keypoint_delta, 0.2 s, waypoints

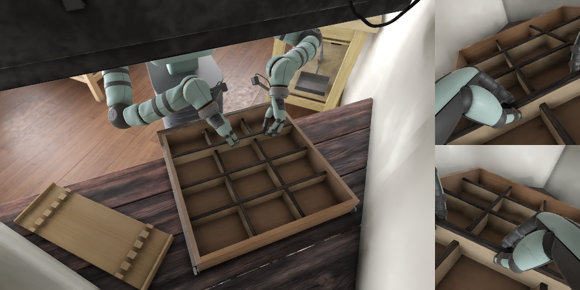R 38 563 496, 46 88 9, 30 -6 -95, 3, tips 12 31 104, 16 46 105, 4 47 105. L 142 566 532, -40 90 -19, -39 2 92, 3, tips 12 -29 105, 16 -45 105, 4 -46 105. Base. Camera 1452, -3 76 65, 100 3 0

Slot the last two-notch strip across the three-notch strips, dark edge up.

R500502499502499496499500505t504522490i500487494m500493497 L500501500502499496498499504t506477491i500513495m500507497 B500500500
